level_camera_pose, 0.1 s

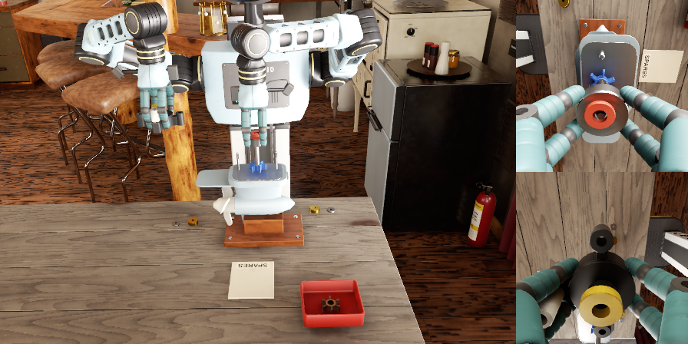R -242 389 995, 0 100 0, 2 0 100, 41, tips 18 -29 131, 19 29 131, -19 28 130, -19 -28 130. L -23 437 980, 1 100 0, -1 0 -100, 32, tips 18 24 130, 19 -24 131, -19 -23 131, -19 24 131. Base. Camera 714, -2 48 88, 100 4 0
R440597499500600500502500600041t500500500i500500500m500500500r500500500 L494609495501600500499500400032t500500500i500500500m500500500r500500500 B500500500

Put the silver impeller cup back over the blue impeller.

R440597499500600500502500600026t499514497i503477493m503477492r503523492 L494614495501600500499500400016t500493498i501510497m501510497r501491498
